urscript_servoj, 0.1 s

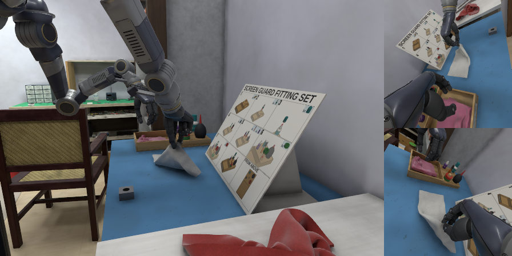R joints 26 106 -146 89 16 9 91, 508 -118 89, -1 -1 -100, 58 82 -1, 0, tips 15 44 122, 24 52 125, 5 53 123, -10 43 56, -22 42 51. L joints 60 29 -70 108 46 -82 -24, 444 143 116, 0 0 -100, -68 74 0, 32, tips 15 -23 124, 24 -70 125, 6 -71 125, -10 -40 66, -22 -40 59. Torso joints 625. Base. Camera 363 -831 310, 27 94 -23, 96 -27 0
servoj([0.4461, 1.8478, -2.5563, 1.5462, 0.2725, 0.1540, 1.5950]) # right
rq_move(255) # right
set_thumb([0.015, 0.044, 0.122]) # right
set_index([0.024, 0.052, 0.125]) # right
set_middle([0.005, 0.053, 0.123]) # right
set_ring([-0.010, 0.043, 0.056]) # right
set_little([-0.022, 0.042, 0.051]) # right
servoj([1.0523, 0.5105, -1.2181, 1.8830, 0.8067, -1.4242, -0.4197]) # left
rq_move(170) # left
set_thumb([0.015, -0.023, 0.124]) # left
set_index([0.024, -0.070, 0.125]) # left
set_middle([0.006, -0.071, 0.125]) # left
set_ring([-0.010, -0.040, 0.066]) # left
set_little([-0.022, -0.040, 0.059]) # left
set_torso([0.625])
set_base([0.000, 0.000, 0.0000])

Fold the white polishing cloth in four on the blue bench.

servoj([0.3782, 1.8306, -2.5500, 1.4120, 0.0793, 0.3681, 1.6510]) # right
set_thumb([0.018, 0.062, 0.114]) # right
set_index([0.022, 0.044, 0.121]) # right
set_middle([0.005, 0.045, 0.119]) # right
set_little([-0.021, 0.041, 0.051]) # right
servoj([1.0497, 0.5137, -1.2155, 1.8833, 0.8091, -1.4259, -0.4171]) # left
set_torso([0.624])
set_base([0.000, 0.000, 0.0002])
